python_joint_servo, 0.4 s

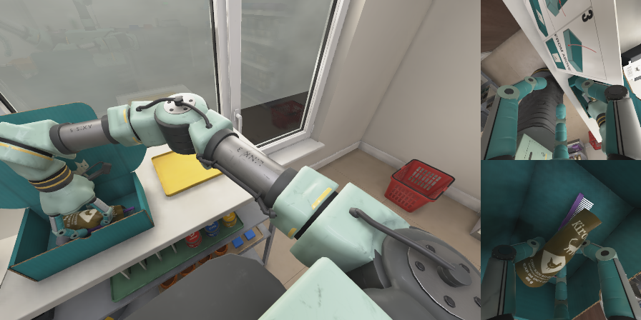R joints 98 -6 -99 65 -111 102 42, 523 107 859, 0 0 -100, -100 6 0, 44, tips 0 -36 147, 19 13 146, -26 16 146. L joints 143 42 -128 77 -98 124 -21, 490 350 1112, 0 0 -100, 100 -6 0, 52, tips 0 34 147, 30 -17 147, -30 -17 147. Torso joints 243. Base. Camera 95 -47 1288, 61 -45 -65, -59 -81 0
right.servo_j([1.717, -0.109, -1.720, 1.143, -1.930, 1.781, 0.741])
right.gripper.move(0.044)
right.move_thumb(0.000, -0.036, 0.147)
right.move_index(0.019, 0.013, 0.146)
right.move_middle(-0.026, 0.016, 0.146)
left.servo_j([2.490, 0.730, -2.233, 1.350, -1.716, 2.166, -0.368])
left.gripper.move(0.052)
left.move_thumb(0.000, 0.034, 0.147)
left.move_index(0.030, -0.017, 0.147)
left.move_middle(-0.030, -0.017, 0.147)
torso.move(0.243)
base.move(0.000, 0.000, 0.000)

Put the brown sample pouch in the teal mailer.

right.servo_j([1.718, -0.109, -1.719, 1.143, -1.930, 1.781, 0.742])
right.gripper.move(0.090)
right.move_thumb(0.000, -0.056, 0.147)
right.move_index(0.048, 0.027, 0.147)
right.move_middle(-0.049, 0.028, 0.147)
left.gripper.move(0.053)
